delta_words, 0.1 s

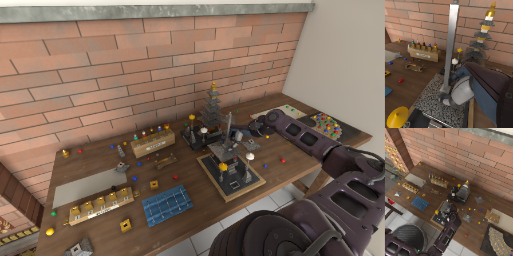R 128 445 493, -51 83 -24, -45 -1 89, 19, tips 13 17 105, 13 59 106, 5 37 54, -8 36 48, -19 35 44. Base. Head -56 36. Camera 1353, 0 59 80, 100 0 0

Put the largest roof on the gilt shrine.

R right 0 open 8t499496499i500506499m500500505r500498504l501498504 B500500500
